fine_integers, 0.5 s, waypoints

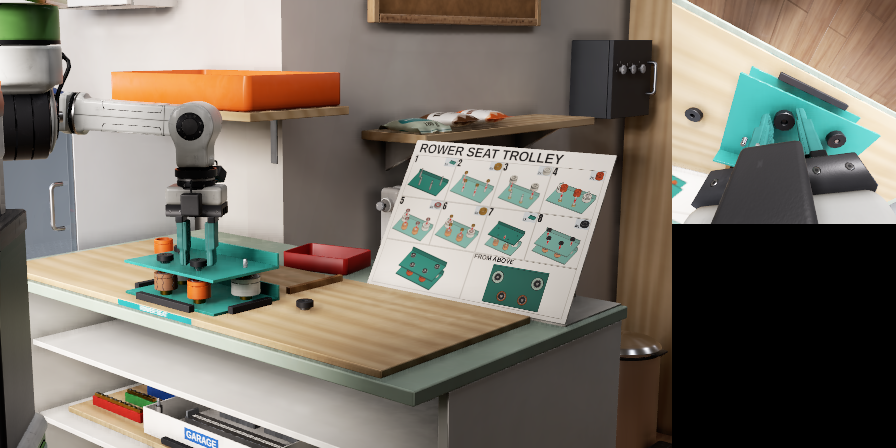R 607 -235 95, 0 0 -100, 21 98 0, 35. Base. Camera -1092 -309 449, 98 -9 -17, -9 -100 0
60750,-23509,9516,-3276,-31218,33,3477,0,0,0

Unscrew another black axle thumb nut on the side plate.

60755,-23515,9242,-18174,-25614,-16,1477,-10,-38,7
